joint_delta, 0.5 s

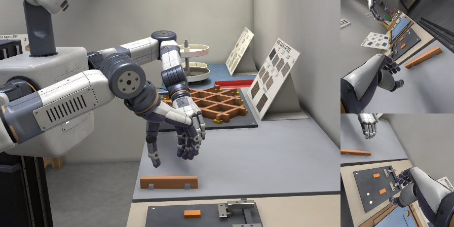R joints 100 69 -81 107 -71 70 164, 502 -261 225, 0 0 -100, 57 82 0, 50, tips 15 14 125, 21 79 126, 4 79 125, -12 80 122, -27 82 109. L joints 103 66 -111 136 68 -32 12, 428 118 104, 24 -12 -96, -39 90 -21, 28, tips 15 -25 125, 21 -67 125, 4 -68 125, -13 -68 122, -27 -71 109. Torso joints 652. Base. Camera 806 -1104 598, -32 90 -30, 95 31 -6

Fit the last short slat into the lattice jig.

R499501499501499499500501t500500500i500500500m500500500r500501500l500500500 L421395503509443583431499t500501500i501500501m500501500r500500500l500500500 B500500500
